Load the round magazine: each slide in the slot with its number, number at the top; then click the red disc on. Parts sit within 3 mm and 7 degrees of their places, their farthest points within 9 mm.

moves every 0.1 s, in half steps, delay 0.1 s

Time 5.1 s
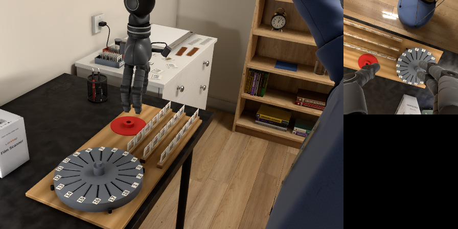C529 R485612472500600498483498401096t500435677i515554678m485554678e573498539

R524548595503430501500t500510500i500488500m500488500e540514540
R523548593502430499500t500510500i500488500m500488500e539512536
R523548591500432500500t500511500i500488500m500488500e535516537
R521546586501438502500t500512500i500488500m500488500e530518535
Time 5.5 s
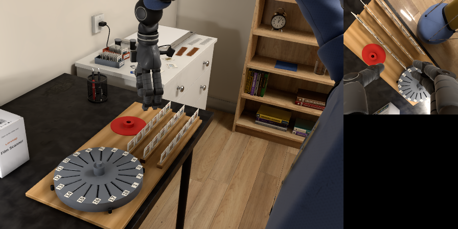C529 R491625496500600499541499409067t500448677i515538678m485538678e582501548

R520546582503440501500t500512500i500488500m500488500e526522536
R518544572503446501500t500512500i500488500m500488500e521536540
R515542562500452500500t500512500i500489500m500489500e516552551
R513540555500460500500t500512500i500495500m500495500e512558553
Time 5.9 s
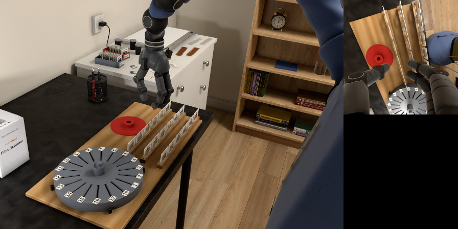C529 R495636514500600499577499436040t500462677i515524678m485524678e588506556

R511536543503468501500t500513500i500495500m500495500e508544537
R507532527503476501500t500512500e503542530
R505526515502486499500t500503499i500495499m500495499e498548532
R502522508502494499500t500513495i500488496m500488496e495540525
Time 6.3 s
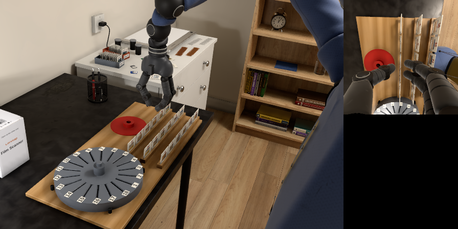C529 R497644524500600499590499457017t500477677i515517678m485517678e590516565

R503518501t500504499i500498499m500498499e493524513
R501512496t500514496i500492497m500492497e496512508
R501506496t500497503i500506502m500506502e497508505
Rt500497502e499506504
